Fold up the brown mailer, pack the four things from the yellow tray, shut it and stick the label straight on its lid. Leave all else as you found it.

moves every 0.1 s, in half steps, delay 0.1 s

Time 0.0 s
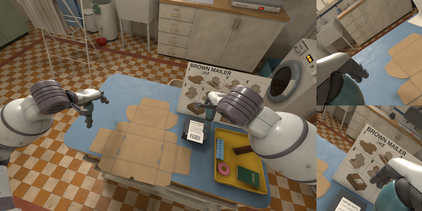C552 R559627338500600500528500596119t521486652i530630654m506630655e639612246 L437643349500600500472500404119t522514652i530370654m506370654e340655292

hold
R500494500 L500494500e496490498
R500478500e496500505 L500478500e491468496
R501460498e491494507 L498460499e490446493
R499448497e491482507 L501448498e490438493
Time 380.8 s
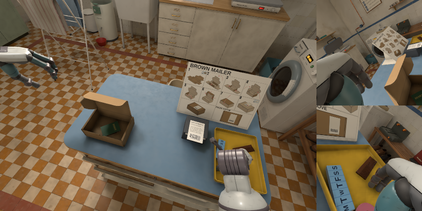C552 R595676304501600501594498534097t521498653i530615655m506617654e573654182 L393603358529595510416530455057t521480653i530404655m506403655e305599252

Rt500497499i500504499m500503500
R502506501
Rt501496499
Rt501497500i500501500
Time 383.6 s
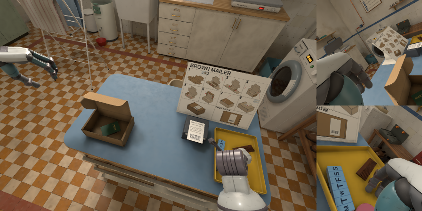C552 R595676304504600501594496535082t522498653i533600656m504600653e573654182 L394603358529595510416530455057t521480653i530404655m506403655e305599252

Ri498497499m501497501
Ri499497500m500497501
Ri500494499m501494498
Ri501494499m500494498
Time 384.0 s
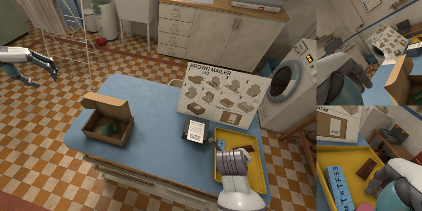C552 R595676304504600502594496535076t522498653i531593656m505594653e573654182 L394603358529595510416530455057t521480653i530404655m506403655e305599252

Ri501494499m500494498
Ri500494499m500494498
Ri500494499m500494498
Ri499494499m501495498
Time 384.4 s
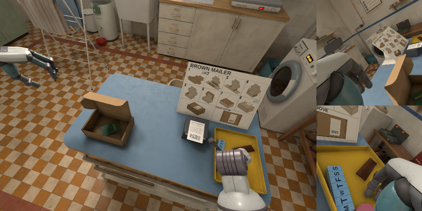C552 R595676304504600502594496535069t522498653i532586655m505587651e573654182 L394603358529595510416530455057t521480653i530404655m506403655e305599252

Ri499494499m501495498
Ri499494499m500495498
Ri500494498m500495497
Ri500494498m500495497
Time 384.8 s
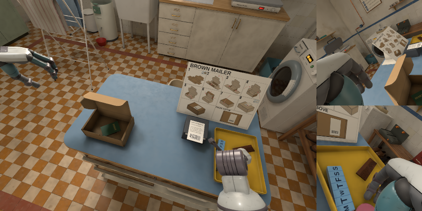C552 R595676304504600502594496535060t522498653i531578653m506579648e573654182 L394603358529595510416530455057t521480653i530404655m506403655e305599252

Ri500494498m500495498
Rt500517500i499519503m500523508
Rt500516500i499533503m500525509
Rt500513500i499529503m500528506
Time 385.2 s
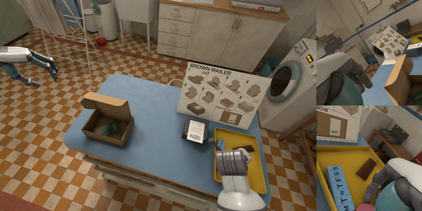C552 R595676304504600502594496535055t522498653i531572651m506574646e573654182 L394603358529595510416530455057t521480653i530404655m506403655e305599252

R503506499t500502500i499522500m500520501
Rt500496501i500516500m500517501
Rt500494501i500512500m500511501
Rt500491500i500506500m500506500
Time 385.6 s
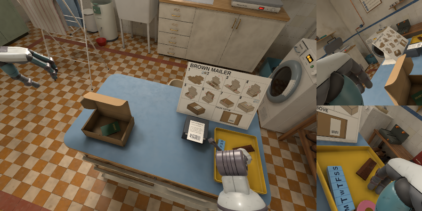C552 R595675304504600502594496535084t522508653i530612655m506613654e573654182 L393603358529595510416530455057t521480653i530404655m506403655e305599252

Rt499490500
Rt499491499
Rt500499500m500498500
R500508500t500502500i500497500m500495500
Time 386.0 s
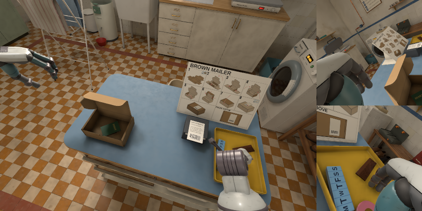C552 R595676304504600502594496535098t521500654i530618655m506618655e573654182 L394603358529595510416530455057t521480653i530404655m506403655e305599252

R500510500t500504500
Ri500497500m500495500
Rt500505500i500497500m500495500
Rt500505500i500497500m500495500
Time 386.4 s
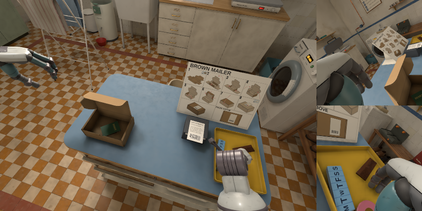C552 R595676304503600501594496535095t521499653i530615655m506613655e573654182 L393602358529595510416530455057t521480653i530404655m506403655e305599252

Rt501506500i500497500m500495500
Rt501507501i500497500m500495500
Rt501508501i500496500m500495500
Rm500495500
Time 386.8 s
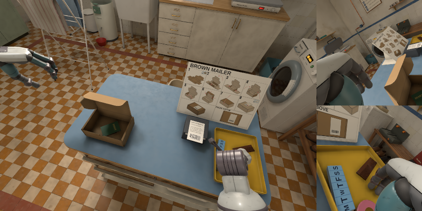C552 R595676304503600501594497535089t521499653i530611655m506607655e573654182 L393603358529595510416530455057t521480653i530404655m506403655e305599252

Ri500496500m500495500
Ri500496500m500495500
Ri500496500m500495500
Ri500496500m500495500
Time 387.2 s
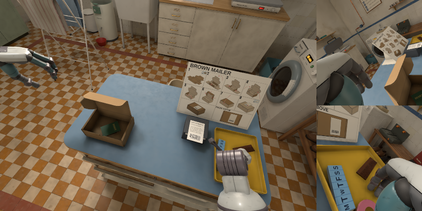C552 R595676304503600501594497535082t521501653i530606655m506600655e573654182 L393603358529595510416530455057t521480653i530404655m506403655e305599252

Ri500496500m500495500
Rt501502501i500496500m500495500
Rt501502500i500496500m500495500
Ri500495500m500495500
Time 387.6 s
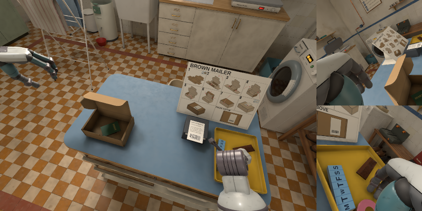C552 R595676304503600501594497535076t521501653i530601655m506594655e573654182 L393603358529595510416530455057t521480653i530404655m506403655e305599252

Rt501501500i500495500m500495500
R500508500i500495500m500495500
Ri500495500m500495500
Ri500494500m500495500
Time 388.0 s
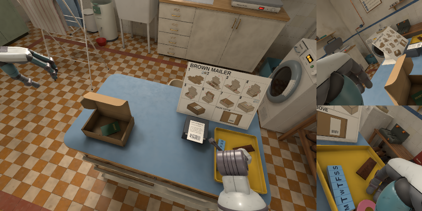C552 R595676304503600501594496535071t521500653i529595655m506587655e573654182 L393603358529595510416530455057t521480653i530404655m506403655e305599252

Ri500494500m500495500
Ri500494500m500495500
Ri500494500m500495500
Ri500494500m500495500
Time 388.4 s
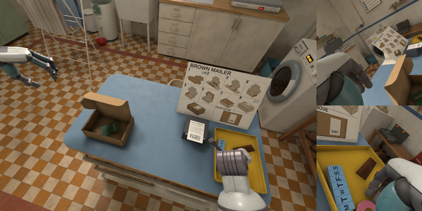C552 R595676304503600501594496535064t521500653i529588655m506581655e573654182 L393603358529595510416530455057t521480653i530404655m506403655e305599252

Ri500494500m500495500
Ri500494500m500494500
Ri500494500m500494500
Ri500493500m500498500
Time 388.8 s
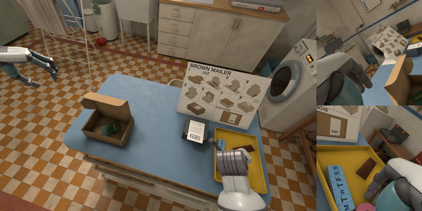C552 R595676304503600501594496535057t521500653i529580655m506574655e573654182 L393603358529595510416530455057t521480653i530404655m506403655e305599252

R500508500502502496500i500493499m500500499
Ri500493499
Ri500494500
Rt501505501i501500500m500499500
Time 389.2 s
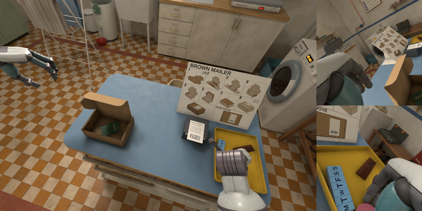C552 R595676304504600502594496535053t521500653i529573655m506573655e573654181 L393603358529595510416530455057t521480653i530404655m506403655e305599252

Rt501509501i500499499m500498500
Rt501513501i500496498m500497499
Rt501514501i500494498
Ri500495498
Rt502514501m500496499
hold
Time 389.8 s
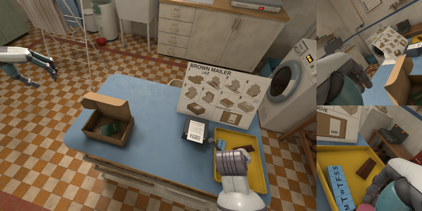C552 R595676304504600502594496535050t520501653i530570654m506573654e573654182 L393603358529595510416530455057t521480653i530404655m506403655e305599252

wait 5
Rt502512500i500497499
Rt502510501i500498500m501497499
R502510501499500497500t502509501i500499500m501498499
R502510501498500499500t501508501
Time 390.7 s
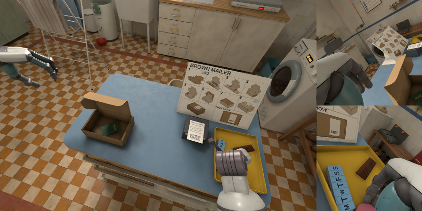C552 R595676304504600502594496535049t521502653i530570654m506572655e573654181 L393603358529595510416530455057t521480653i530404655m506403655e305599252

R502510501499500502500t501507500i499500500m500498499
R502510501499500502500t501506500
R502510501499500502500
Rt501505501m500499500
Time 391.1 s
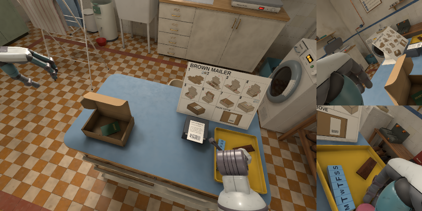C552 R595676304503600501594497535050t521501653i529571654m506572654e573654182 L393603358529595510416530455057t521480653i530404655m506403655e305599252

hold
hold
Rt500505500i501500500
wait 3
Rt499507501i500499500m500498499
Rt499510501i499497499m500497499
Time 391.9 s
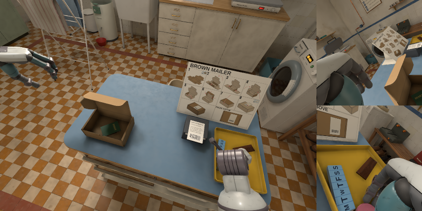C552 R595676304502600501594497535050t521501653i530571654m506573655e573654182 L393603358529595510416530455057t521480653i530404655m506403655e305599252

Rt500512501i499496499m500496499
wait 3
R501508498
R501506498
R501502498
R502498501 L500500500
R502492501
R500486500
R498480499t499510500m501495497
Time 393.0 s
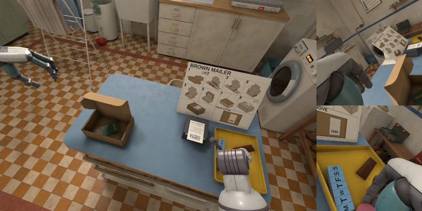C552 R595675304502600501594497535049t522502653i529571654m506573655e573653182 L393603358529595510416530455057t521480653i530404655m506403655e305599252

R500476500t498509499i500496499m501492497
R502474501t498509499i500496499m501490496
R500476500t499509500
R500480500
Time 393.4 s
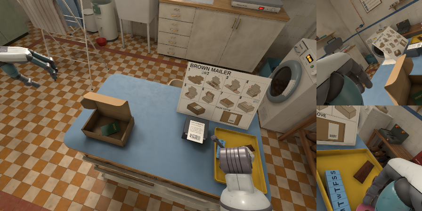C552 R595670304502600501594497535043t521506653i529567654m506573656e574652183 L393603358529595510416530455057t521480653i530404655m506403655e304599252

R500484500i500498500m500492497
R500490500
Rt500510500m500491496
hold
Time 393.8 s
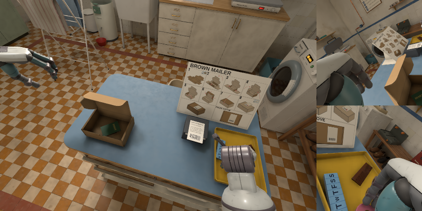C552 R595667304502600501594497535043t521506653i529566654m506573656e575652184 L393603358529595510416530455057t521480653i530404655m506403655e304599252

hold
R481490503
R460480507500496500500e496498514
R429478508500484500500e494502508
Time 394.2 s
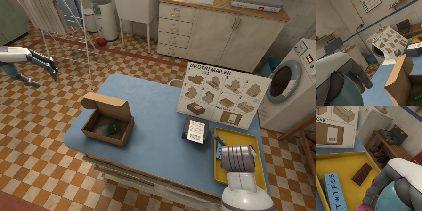C552 R594666304502600501594498535043t521507653i529566654m505573656e574652185 L394603358528595510416530455057t521480653i530404655m506403655e305599252

R409484504501474498500e493506497
R395490500502468496500e491512492
R392492499502464496500e491512490
R392496499502462496500e491512492
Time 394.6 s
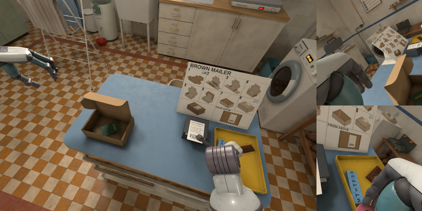C552 R577662305504600502587495549043t521507653i529566654m505573656e573653185 L393603358529595510416530455057t521480653i530404655m506403655e305599252

R393494501503462497500e489510495
R390494507505462498500e487510499
R390494513507464499500e484510506
R392494518508464497500e483510510
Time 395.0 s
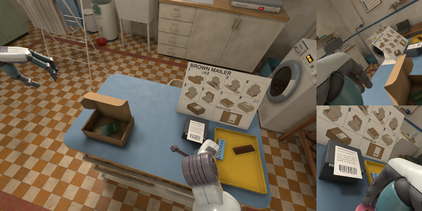C552 R554661306507600506571491570043t521507653i529566654m505573656e571655184 L393603358528595510416530455057t521480653i530404655m506403655e305599252

R393496521511464496500e481510514
R393494521511464496500e480510515
R395494522511466496500e479510517
R394492524511466496500e479506519
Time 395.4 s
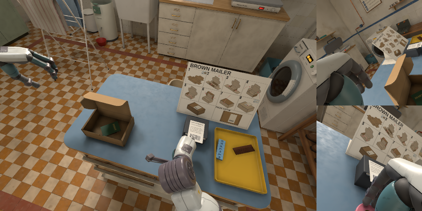C552 R532660310508599514550484585043t521507653i529566654m505573656e567657187 L393603358528595510416530455057t521480653i530404655m506403655e305599252

R394494524511464496500e480506522
R395490522511464496500e480504526
R395488520509464495500e480502531
R395478522509462495500e481496538
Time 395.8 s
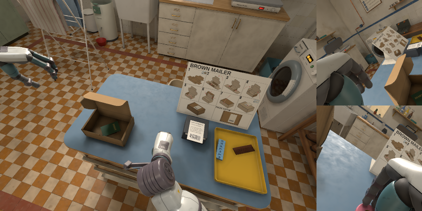C552 R510659315508597523527476593043t521507653i529566654m505573656e562658193 L393603358528595510416530455057t521480653i530404655m506403655e305599252

R395476522507462494500e480492541
R395476520507462494500e478490545
R397474521507464494500e477488549
R397480525507466494500e473490552
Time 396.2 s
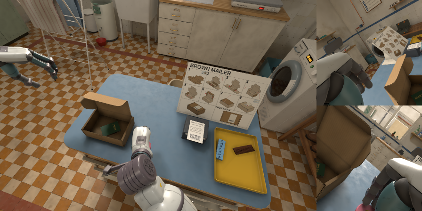C552 R489654320506595530501470596043t521507653i529566654m505573656e558657202 L393602358528595510416530455057t521480653i530404655m506403655e305598252

R398484530507468494500e468490554
R397490536509470495500e459490554
R399494541509474493500e455490554
R399498546509476493500e450488555
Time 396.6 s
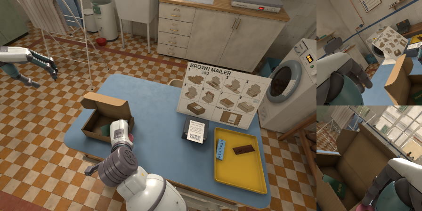C552 R467650326504593535477466591043t521507653i529566654m505573656e551654213 L393603358528595510416530455057t521480653i530404655m506403655e305599252

R402502549509476493500e450486555
R415510561505478493500e452480555
R430524570500480496500e456474555
R458544578486484503500
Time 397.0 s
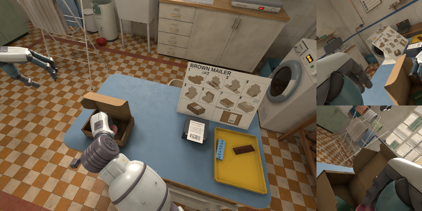C552 R448651336503591541461464585043t521507653i529566654m505573656e540651225 L393603358528595510416530455057t521480653i530404655m506403655e305599252

R482566571473490508500
R499574552465496511500
R503570528467498512500
R505558513476500509500t501510500i500494499m500496500
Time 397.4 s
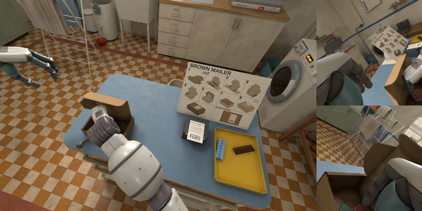C552 R441663349498597525455477586032t521513653i529565654m506566653e533645234 L393603358528595510416530455057t521480653i530404655m506403655e305599252

R504538506487500505500t501506500i500501501m500503502
R503518503t500508500i500501501m500501502
Rt500508500
R502504501t500510500
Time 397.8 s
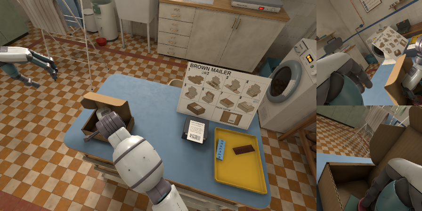C552 R442671350494599514455485588022t521521653i529563654m506565654e531645236 L393603358528595510416530455057t521480653i530404655m506403655e305599252

R500500500t500510500
Rt500509500
Rt500505500i500499500
Rt500507499i500496499m500498499
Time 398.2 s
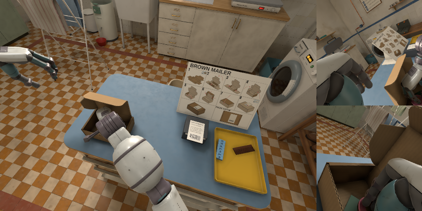C552 R442671350494599514456485588011t521533653i529564654m506564654e531645236 L393603358529595510416530455057t521480653i530404655m506403655e305599252

Rt500508498i500495498
Rt500505499i500499499m500501500
R500492500t500484503i501523505m499522505
R500480500t500460502i501551505m499548505
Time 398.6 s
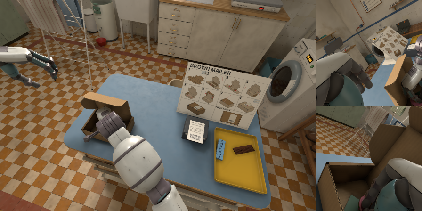C552 R442671350494599514456485588001t522540652i529560653m506563653e531645236 L393603358529595510416530455057t521480653i530404655m506403655e305599252

R499468502t500447497i500561499m500558499
R501460498503500497500t500460495
R502456486518502488500i500523494m501520495
R503452473536502478500t500492498i500511496m500514496
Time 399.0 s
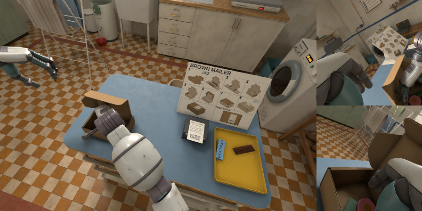C552 R442665351494599515455484588113t522489652i530623655m506622656e531644237 L393603358529595510416530455057t521480653i530404655m506403655e304599252

R499448458544504473500t500498499m500510497
R493442447543504477500t500498499m500505499 L500498500
R485446430525502487500e514516478
R479458419t500500499m500499500e508510486
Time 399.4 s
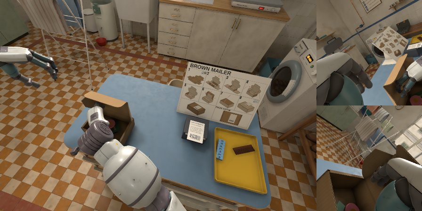C552 R442654344510591541454468583119t521482650i530634651m506635652e535647232 L393603358529595510416530455057t521480653i530404655m506403655e305599252

R476464415494500499500m500499500e499506493
R492474422486502503500t500501500
R547484453486510503500
R601496483488518503500
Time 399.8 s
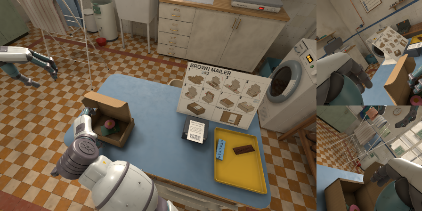C552 R439646327511590541454468583119t521482649i530634651m506634652e536649229 L393602358529595510416530455057t521480653i530404655m506403655e305599252

R631500500489520504500e572494464
R636500502489522504500e575488463
R634500502490522502500e571488461
R633500501490522502500e566488459
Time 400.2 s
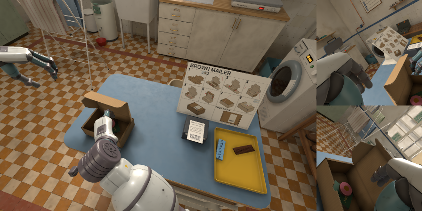C552 R462646325513593533466473590119t521483650i530634651m506634652e549649221 L394603358529595510416530455057t521480653i530404655m506403655e305599252

R633500501492522503500e566486459
R633498501492522503500
R633500501491522505500
R634498502491522505500
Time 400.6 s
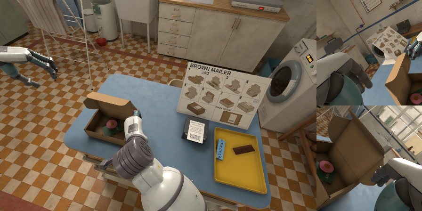C552 R490646324515596526481477596119t521483650i530634651m506634652e563646212 L393603358529595510416530455057t521480653i530404655m506403655e305599252

R634500502490522502500e555476463
R633500501490522502500e555472465 L500500500
R633500501492522503500e550474465
R633502501492522503500e544476464
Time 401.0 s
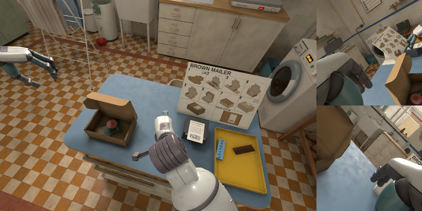C552 R518645324515597517497483599119t521483650i530634651m506634652e574642204 L393602358529595510416530455057t521480653i530404655m506403655e305599252

R633508501492522503500e541478465
R632516503492522503500e537478466
R628534501492522503500
R626540502493520501500
